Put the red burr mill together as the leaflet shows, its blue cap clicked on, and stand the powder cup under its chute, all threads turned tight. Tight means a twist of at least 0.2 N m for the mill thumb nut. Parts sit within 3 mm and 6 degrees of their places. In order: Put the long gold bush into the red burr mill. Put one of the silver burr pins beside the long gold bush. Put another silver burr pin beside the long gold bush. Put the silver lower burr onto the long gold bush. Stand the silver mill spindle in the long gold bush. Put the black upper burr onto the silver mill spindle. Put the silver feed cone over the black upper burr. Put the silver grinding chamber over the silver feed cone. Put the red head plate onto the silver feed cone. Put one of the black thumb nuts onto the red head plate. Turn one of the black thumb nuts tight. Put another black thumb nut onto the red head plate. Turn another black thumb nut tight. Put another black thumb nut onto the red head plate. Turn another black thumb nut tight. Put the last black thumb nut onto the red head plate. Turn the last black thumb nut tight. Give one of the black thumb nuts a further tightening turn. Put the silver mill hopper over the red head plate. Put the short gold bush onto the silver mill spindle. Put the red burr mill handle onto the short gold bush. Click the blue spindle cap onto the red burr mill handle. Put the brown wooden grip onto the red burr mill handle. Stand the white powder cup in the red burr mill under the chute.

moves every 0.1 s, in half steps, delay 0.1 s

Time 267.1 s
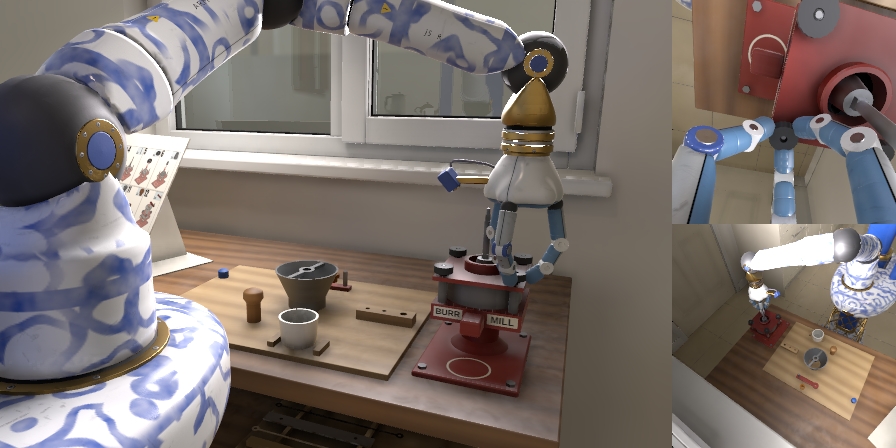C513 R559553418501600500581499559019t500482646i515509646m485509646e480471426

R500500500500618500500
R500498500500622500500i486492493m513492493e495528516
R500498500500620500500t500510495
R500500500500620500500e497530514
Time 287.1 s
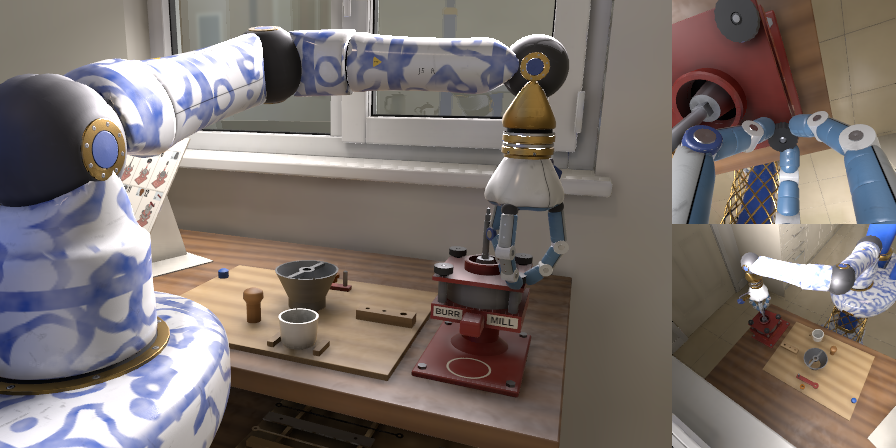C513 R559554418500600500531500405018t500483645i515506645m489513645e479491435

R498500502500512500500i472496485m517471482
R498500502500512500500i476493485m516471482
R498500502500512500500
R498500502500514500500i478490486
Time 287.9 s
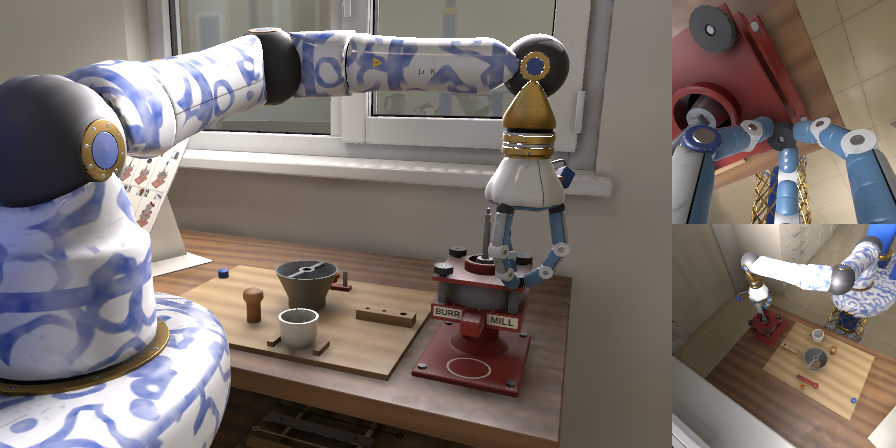C513 R559554418500600500512500401017t500482645i512510645m488511645e479491435

R498500504500512500500
R498500504500512500500i480491488m516470481e500506502
R498500504500512500500
R498500504500512500500
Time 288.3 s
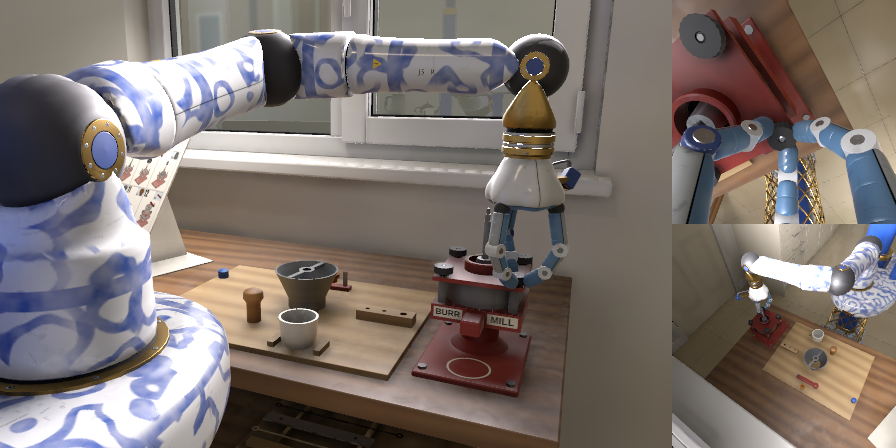C513 R559554418500600500504500400018t500482645i512510645m488511645e479492435

R498500504500514500500
R498500504500514500500
R498500504500512500500
R498500504500512500500
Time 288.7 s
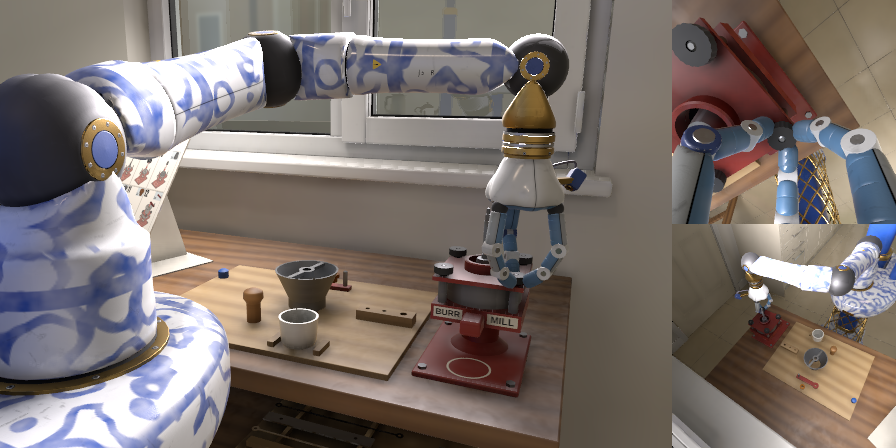C513 R559554418500600500496500400018t500482645i512510645m488511645e479492435

R498500504500512500500
R498500504500514500500
R498500504500514500500i480490488e498508502
R498500504500512500500
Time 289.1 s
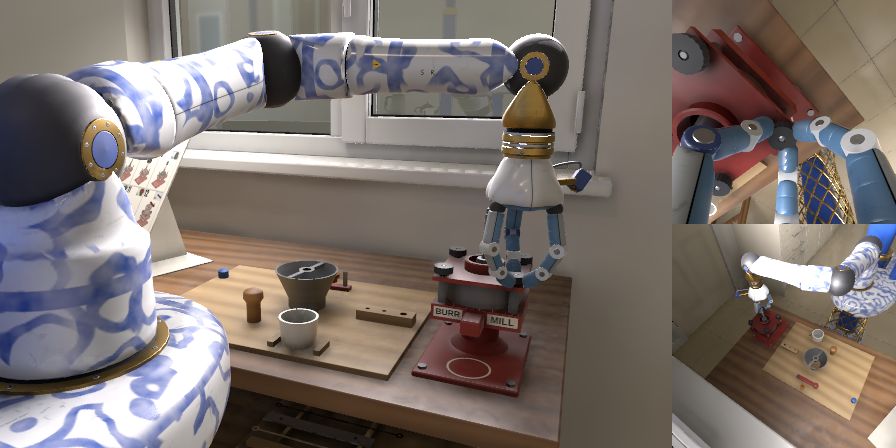C513 R559554418500600500485500401018t500482645i513509645m488511645e479493435

R500500500500496500500
hold
hold
hold
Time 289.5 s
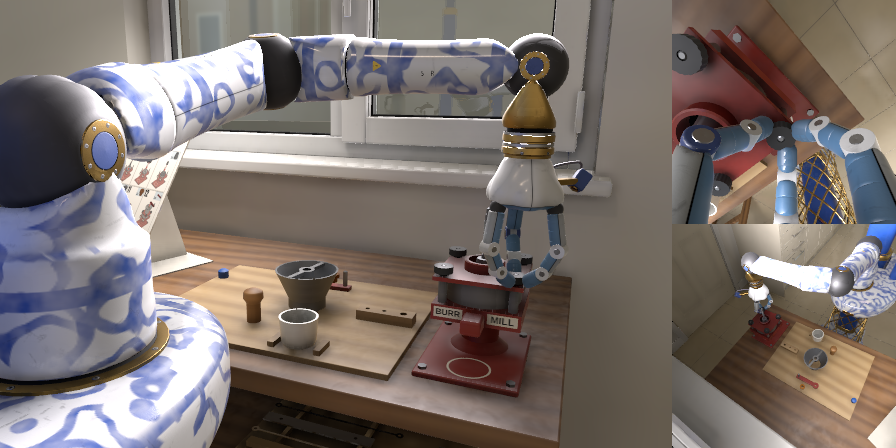C513 R559554417500600500488500401017t500481646i512509645m488510645e479493435

hold
Rt500521488i481491488
Re500518504
Re504534506
R500500504500506500500
R498500504500520500500i482491489
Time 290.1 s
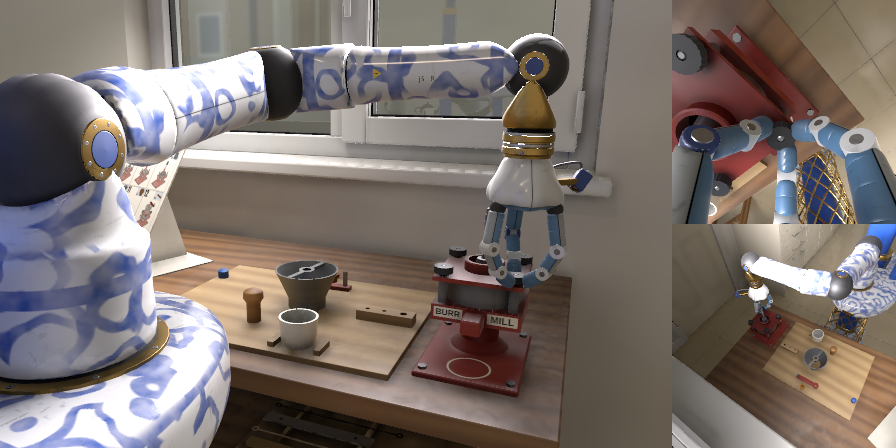C513 R559554417500600500486500401017t500481645i512509645m488510645e479497436

R498500504500530500500
R500500504500534500500
R500500506500532500500
R500500500500500500500
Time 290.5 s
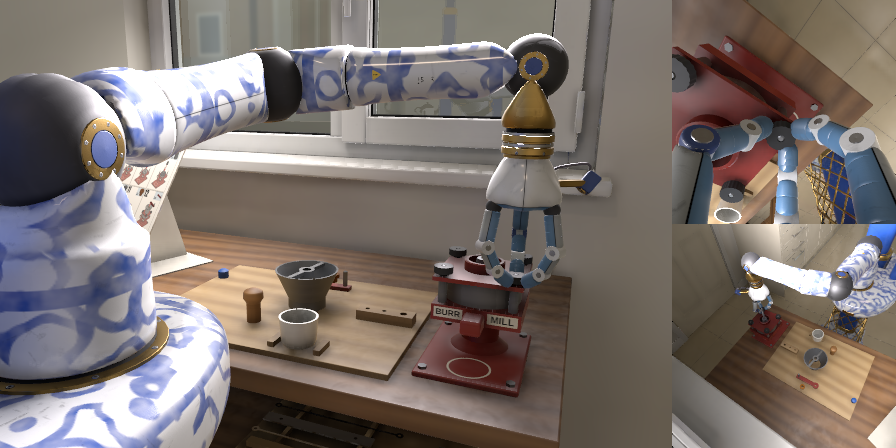C513 R558554417500600500465500406018t500481645i514507645m489511645e479497436

hold
hold
R500500502
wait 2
Re498486498
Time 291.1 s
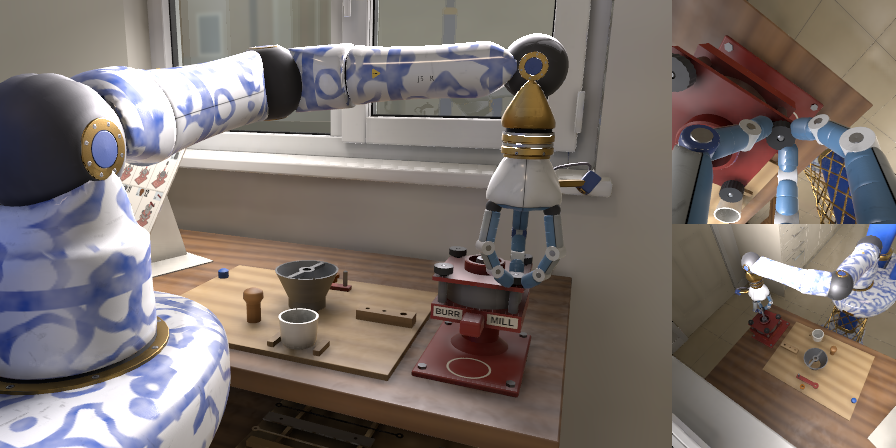C513 R558554417500600500470500405017t500480645i513507645m489511645e479496436

Rt501522488m514471482e497458492
Re497434484
Re502428478
Re502432476
